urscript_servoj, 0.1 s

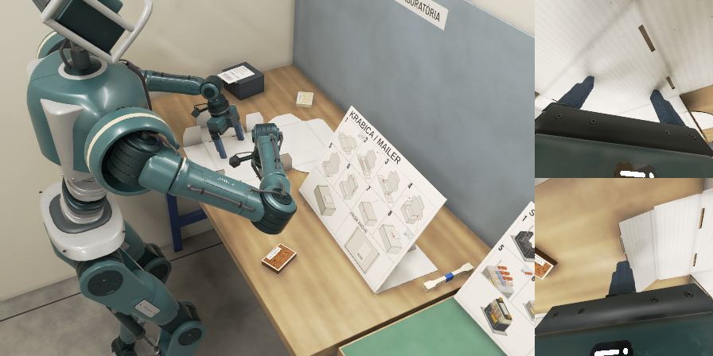R joints 59 31 -80 99 62 -89 75, 423 -107 55, 0 -2 -100, 14 99 -2, 0. L joints 34 42 -51 96 57 -73 -19, 467 193 17, 16 -25 -95, 85 53 0, 99. Torso joints 428. Base. Camera -173 -1137 1136, 38 66 -65, 87 -50 1
servoj([1.0233, 0.5329, -1.3891, 1.7286, 1.0869, -1.5551, 1.3022]) # right
rq_move(255) # right
servoj([0.5916, 0.7380, -0.8847, 1.6761, 1.0018, -1.2673, -0.3289]) # left
rq_move(24) # left
set_torso([0.428])
set_base([0.000, 0.000, 0.0000])

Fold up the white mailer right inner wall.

servoj([1.0472, 0.4416, -1.3660, 1.6893, 1.1076, -1.5725, 1.3266]) # right
servoj([0.5814, 0.7282, -0.8927, 1.6608, 0.9904, -1.2503, -0.3271]) # left
rq_move(23) # left
set_torso([0.427])
